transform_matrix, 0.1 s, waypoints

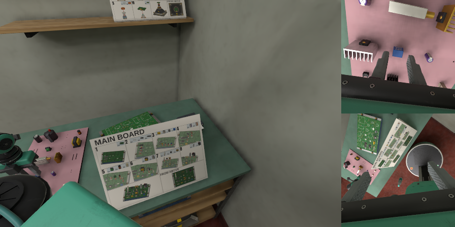R 459 76 1499, 8 18 -98, -4 -98 -19, 110. L 143 711 836, -1 0 -100, 68 -73 0, 35. Base. Camera 128 42 1444, 68 35 -65, 45 -89 0
right matrix: 0.996 -0.037 0.079 0.459 -0.051 -0.982 0.183 0.076 0.071 -0.186 -0.980 1.499; gripper: 0.110
left matrix: 0.730 0.683 -0.006 0.143 0.683 -0.730 0.000 0.711 -0.004 -0.005 -1.000 0.836; gripper: 0.035
base: 0.000 0.000 0.000

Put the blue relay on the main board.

right matrix: 0.996 -0.035 0.077 0.459 -0.049 -0.983 0.175 0.075 0.070 -0.178 -0.982 1.499
left matrix: 0.739 0.674 -0.003 0.143 0.674 -0.739 0.003 0.711 -0.001 -0.004 -1.000 0.831
